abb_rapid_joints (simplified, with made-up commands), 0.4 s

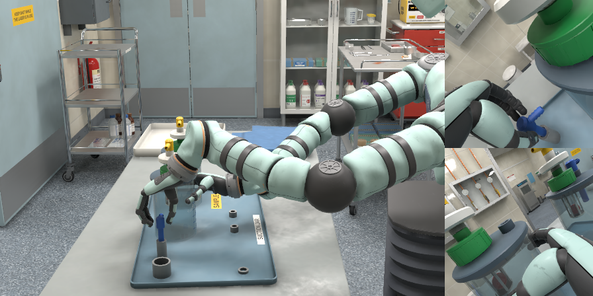R joints 90 -11 -90 36 16 -64 -154, 652 220 104, 67 71 -21, 73 -68 0, 81, tips 12 -10 103, 18 98 98, 4 98 100. L joints 64 57 -42 78 73 -87 74, 654 340 92, 0 0 -100, -95 -30 0, 26, tips 13 -20 105, 18 -58 105, 3 -59 105. Torso joints 235. Base. Camera 222 1432 620, 25 -92 -30, -97 -25 -2
T_ROB_R: MoveAbsJ [90.0,-10.6,-89.8,35.9,16.1,-63.9,-153.6], v10, fine, tool0;
T_ROB_R: g_MoveTo 80.6;
T_ROB_R: Set_thumb [11.9,-10.0,103.0];
T_ROB_R: Set_index [17.9,98.1,97.8];
T_ROB_R: Set_middle [3.7,97.9,99.8];
T_ROB_L: MoveAbsJ [63.7,56.6,-41.5,78.1,72.6,-87.3,73.7], v10, fine, tool0;
T_ROB_L: g_MoveTo 25.8;
T_ROB_L: Set_thumb [13.1,-19.7,104.5];
T_ROB_L: Set_index [17.6,-57.7,105.4];
T_ROB_L: Set_middle [3.2,-58.6,104.9];
Set_torso [234.6];
Set_base [0.0,0.0,0.0];

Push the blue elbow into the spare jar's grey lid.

T_ROB_R: MoveAbsJ [89.6,-7.6,-88.9,42.0,16.6,-67.7,-152.9], v80, fine, tool0;
T_ROB_R: Set_thumb [12.8,-29.7,90.9];
T_ROB_R: Set_index [17.9,108.8,90.2];
T_ROB_R: Set_middle [3.7,111.0,91.2];
T_ROB_L: g_MoveTo 13.1;
T_ROB_L: Set_thumb [12.7,-25.9,104.5];
T_ROB_L: Set_index [17.6,-48.8,105.5];
T_ROB_L: Set_middle [3.2,-52.1,105.0];
Set_base [0.0,-0.1,0.0];
